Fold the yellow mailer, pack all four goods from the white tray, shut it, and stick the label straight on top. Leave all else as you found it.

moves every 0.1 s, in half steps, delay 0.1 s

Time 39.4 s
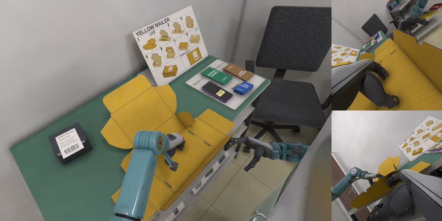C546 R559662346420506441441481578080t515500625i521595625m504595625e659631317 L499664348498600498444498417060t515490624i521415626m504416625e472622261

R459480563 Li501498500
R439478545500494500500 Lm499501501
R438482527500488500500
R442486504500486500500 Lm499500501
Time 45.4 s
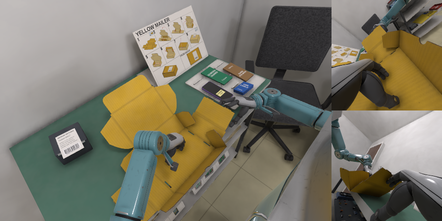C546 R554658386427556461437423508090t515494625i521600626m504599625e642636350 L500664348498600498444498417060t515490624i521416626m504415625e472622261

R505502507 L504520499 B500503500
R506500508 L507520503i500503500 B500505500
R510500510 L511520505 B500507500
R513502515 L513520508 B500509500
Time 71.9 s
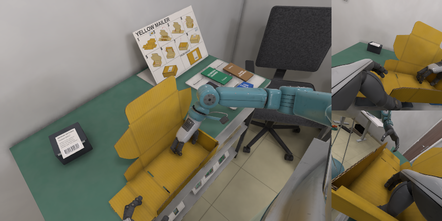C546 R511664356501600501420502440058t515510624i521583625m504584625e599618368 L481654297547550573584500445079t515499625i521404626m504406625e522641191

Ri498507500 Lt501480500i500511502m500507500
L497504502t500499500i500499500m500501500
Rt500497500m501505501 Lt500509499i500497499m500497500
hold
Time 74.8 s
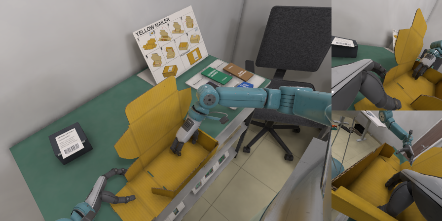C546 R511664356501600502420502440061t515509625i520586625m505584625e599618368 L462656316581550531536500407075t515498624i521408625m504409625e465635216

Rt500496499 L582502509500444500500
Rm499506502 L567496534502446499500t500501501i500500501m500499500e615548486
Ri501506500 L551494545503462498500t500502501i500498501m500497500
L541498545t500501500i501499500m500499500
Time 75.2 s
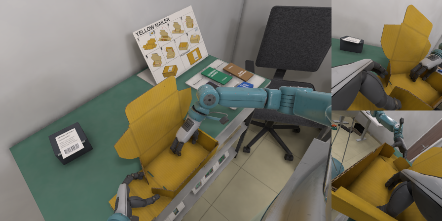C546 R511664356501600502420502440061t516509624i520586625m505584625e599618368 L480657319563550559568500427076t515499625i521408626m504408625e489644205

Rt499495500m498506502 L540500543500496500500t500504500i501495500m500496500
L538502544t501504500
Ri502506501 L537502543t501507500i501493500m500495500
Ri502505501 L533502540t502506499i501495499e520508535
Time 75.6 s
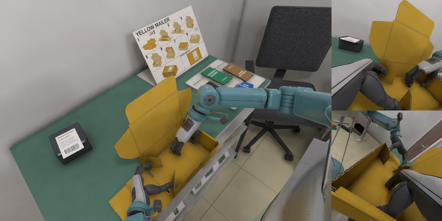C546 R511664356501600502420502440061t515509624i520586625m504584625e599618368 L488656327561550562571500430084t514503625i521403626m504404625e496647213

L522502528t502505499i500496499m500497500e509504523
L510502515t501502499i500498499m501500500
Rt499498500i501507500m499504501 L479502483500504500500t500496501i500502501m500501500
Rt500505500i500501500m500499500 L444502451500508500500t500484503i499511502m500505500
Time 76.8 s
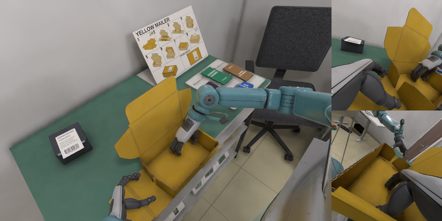C546 R511664356501600501420501440059t515510624i521585625m504584625e599618368 L474656314569550552560500420079t515499625i521405626m504405625e474637200

R498502501500500500500t500499500
hold
R498502501
hold
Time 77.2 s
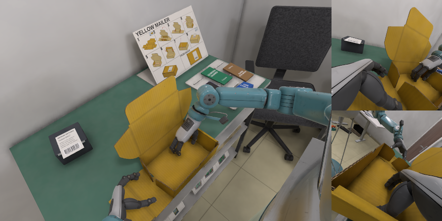C546 R511664356500600501420500440060t515509624i521584625m504585625e599618368 L474657315569550552560500420083t515502625i521404626m504405625e474637200

hold
R506514501503500493500 L502500499
R508524501505500489500 L500500497
R509526503m500500501 L499500498
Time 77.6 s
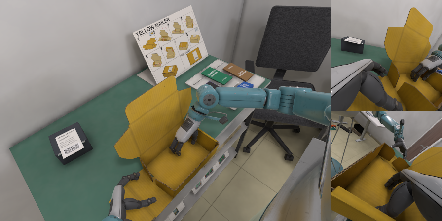C546 R511664356501600502420502440061t515509624i521585625m504585625e598618368 L474656314569550552560500420083t515502625i521404626m504405625e474637200

hold
hold
hold
Ri501499500
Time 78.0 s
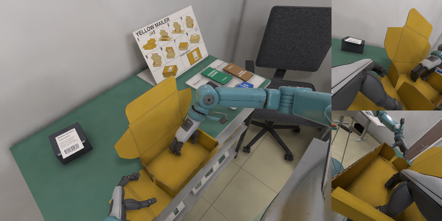C546 R511664356501600502420502440061t515509624i521585625m504585625e598618368 L474656314569550552560500420083t515502625i521404626m504405625e474637200

Rm500499501 L501500502
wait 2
Ri500499501
hold
Rm499498502 L497500495502500503500t500498500i500502500m500502500
L484496467514504517500t500497500
L474494438526510531500t501487501i499508501m500505500
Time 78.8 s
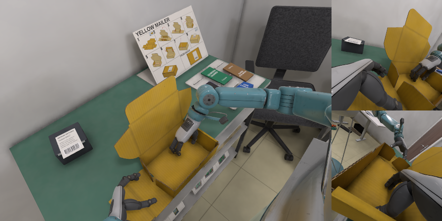C546 R511664356501600501420501440061t515509624i521585625m504585625e598618368 L474656313568551553560503420081t515501625i521405626m504405625e474635196

Ri501499501 L485504423531512537500t500497500i500504500e526476428
L501516421532512539500t500497500m500502500e564498438
L521526425533514540500t500488500i500508500m500505500
Ri501499500 L530534428533514540500t500499499i500502499m500503500
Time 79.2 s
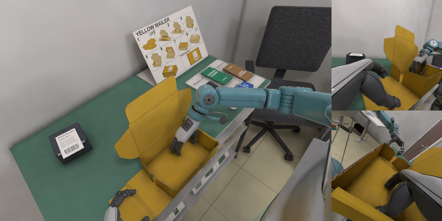C546 R511664356501600501420501440060t515509624i521584626m504585626e598618368 L471657296558556560547537420070t515494625i521410626m504409625e485633183

L533536428533512540500t500497500i500503500m500503500
L535536427533512540500t500505499i500498500
Rm500498501 L536536429533512540500
L533542436533512540500
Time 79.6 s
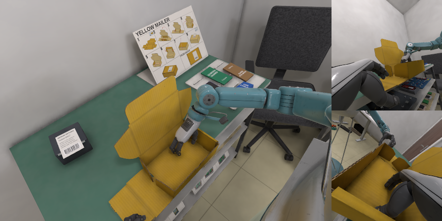C546 R511664356501600501420501440060t515509624i521584626m504585625e598618368 L478664281546556569524567430063t515492625i521413626m504413625e506636180

L520572462537500540500
L505602494542488539500t500501500
Ri501500500 L486596532542482536500
L468568559540482533500
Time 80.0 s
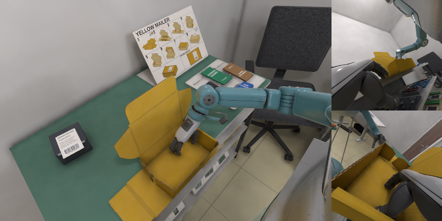C546 R511664356501600502420501440060t515509624i521584626m504585625e598618368 L480681275528545585503588452066t515494624i521413626m504413625e512644195

L465524558525488522500m500499500
Rm499498501 L474488543
Ri501500500 L484470519497502502500e492498489
L489464505492508503500
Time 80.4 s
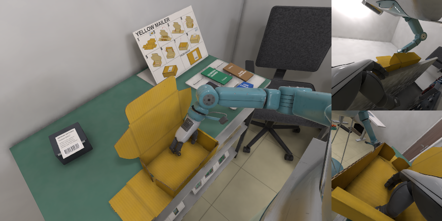C546 R511664356501600502420501440060t515509624i521584625m504585625e598618368 L474684285516534593494594467066t515494624i521413626m504413625e508647206

L493440500487514506500
L495412503483520507500
L503398518480524509500
Rm499497501 L510396535478528510500
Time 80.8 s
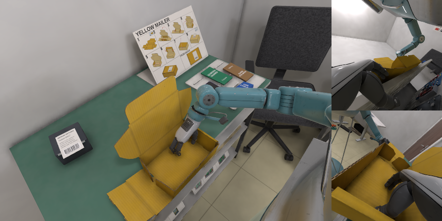C546 R511664356501600502420502440060t515509624i521584625m504585625e598618368 L472671285523543588487590459066t515494624i521413626m504413625e506645197

L515406553476530512500
L517422566476530512500
L519438577476530512500
L522452587475530513500
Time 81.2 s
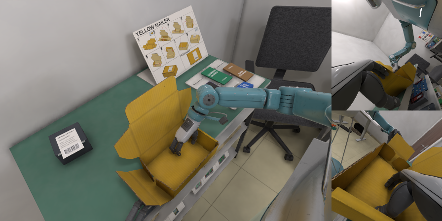C546 R511664356501600502420502440060t515509624i521584625m504585625e598618368 L476650297537562569467579448066t515494624i521413626m504413625e485641197

L521470590475530513500
L521486586475528513500
L519494565478516518500i500498499
L516494540481506525500
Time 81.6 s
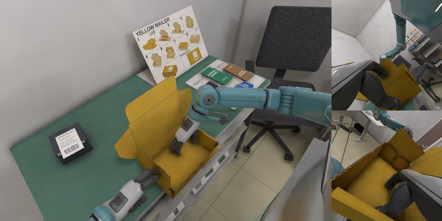C546 R511664356501600502420502440060t515509624i521584625m504585625e598618368 L481645314542577548448564444065t515494624i521415626m504412625e469637216

L523498530486496532500i500496500
L532504532491490536500i500495500
Ri502500501 L536510531492490537500
L534516528492490537500i500496500
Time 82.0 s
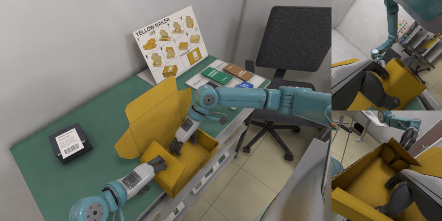C546 R511664356501600502420502440060t515509624i521584625m504584625e598618368 L485645319524588541438546437066t515494624i521414625m504412625e466636220

L521512520496494525500
hold
Rm499497501
Li500501500
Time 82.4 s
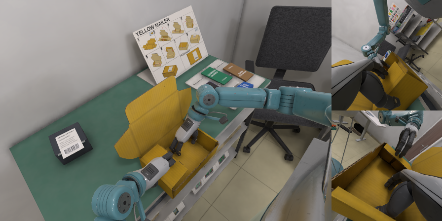C546 R511664356501600501420502440060t515509624i521584626m504584625e598618368 L489647323506592538433532433068t515494624i521410625m504412625e466636224

hold
L500504503i500502500
L506514508497498509500i500503500
Ri501500500 L512524514495496521500t500497500i500504500m500503500
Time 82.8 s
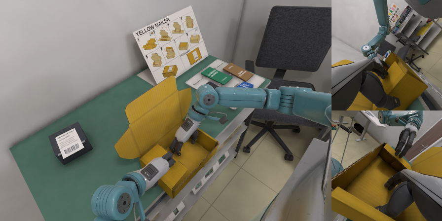C546 R511664356501600501420502440060t515509624i521584626m504584625e598618368 L489648323504592538433530433067t515494624i521411625m504412625e467636225

L511522512492498520500t500495500m500502500
L505518507492498513500t501487500i500508501m500504500
L498522501491500509500t501477498i500515500m500508499
L496526498493500507500t501475496i500518499m500510499
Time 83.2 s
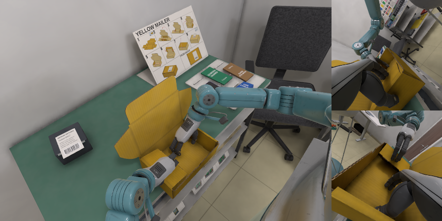C546 R511664356501600502420502440060t515509624i521584625m504584625e598618368 L490652324493594533431519430052t515484624i521418626m504418625e467636228

Rm500498501 L497526500494500509500t501484497i500512498m500505499
L500524500493500507500t502480496i500513498m500508499
L501520502493500507500t503481496i500512498m500508499
L501518502493500507500t504481495
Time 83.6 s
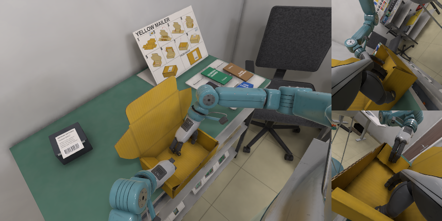C546 R510664356501600502420502440060t515509624i521584625m504584625e598618368 L489657323486595528430511429030t514474623i521431624m504428624e467636228

Ri501501501 L501516502493502507500t503486497i500505499m500502500
Rm500499501 L501514502493502507500t503490498i500501500m500499500
L501512502495500506500t503494499i500499500
L501510502493500505500t503486497i500506499m500504500
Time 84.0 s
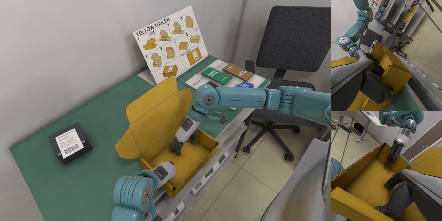C546 R511664356501600501420502440060t515509624i521584626m504584625e598618368 L488659322481595524430503429025t515471622i521432624m504430624e467636230

L500508500492500506500t504477493i499513497m500508499
L500506500493500507500t504477493i499513497m500508499
L501504502493502507500t504477491i499513496m500507498
L502504503495502506500t504478491i500512496m500506498
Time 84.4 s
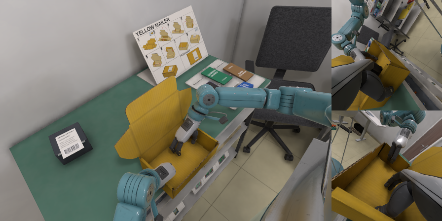C546 R511664356501600501420502440060t515509624i521584626m504584625e598618368 L487659321475595519430495429010t515464621i520440623m504438622e466635232

Ri500501500 L501506502t504477491i500512496m500505499
L500506503498500501500t504477491i500512496m500504500
L498508504t504477490i500511496m500504499
L498510504500500497500t504477490i499513495m500506498
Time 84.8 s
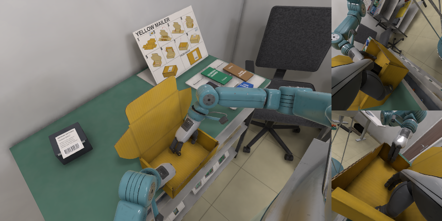C546 R511664356501600502420502440060t515509624i521584626m504585625e598618368 L486659321473595517430493429004t516461621i521442623m504442622e466635232

L497510502508500490500
L494510502515502482500
Ri501500500 L493510500518502480500i500513495
L493510500519500482500m501507497
